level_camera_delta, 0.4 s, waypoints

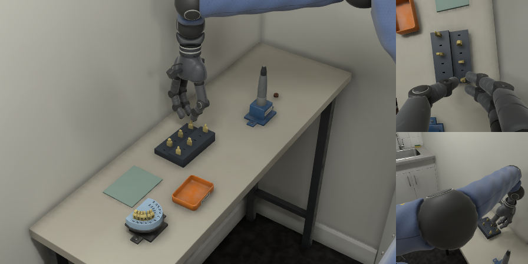R -26 1048 1433, -2 99 -17, -69 11 71, 12, tips 0 -18 177, 15 17 178, -15 17 178. Base. Camera 1126, 0 62 79, 100 0 0

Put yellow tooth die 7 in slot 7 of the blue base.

R500534500501500501499t500499501i500500500m500500500 B500500500
